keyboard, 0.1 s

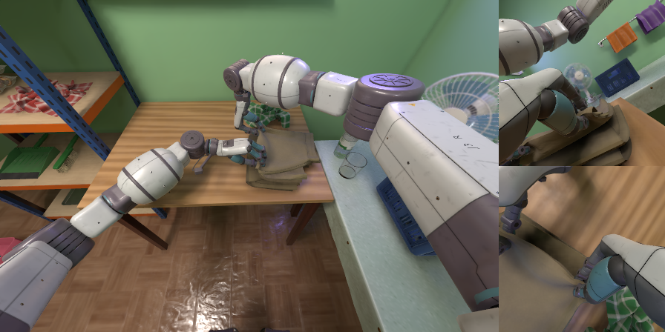R 41 530 616, 72 70 0, -70 72 0, 2, tips 22 39 154, 31 62 155, 6 61 154. L 39 530 437, 71 70 0, -70 71 0, 3, tips 21 -45 153, 33 -68 154, 7 -69 155. Base. Head 0 52. Camera 1384, 0 78 62, 100 0 0

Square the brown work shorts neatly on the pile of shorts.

R> a2 f3 x2 L> a2 f3 s1 x2
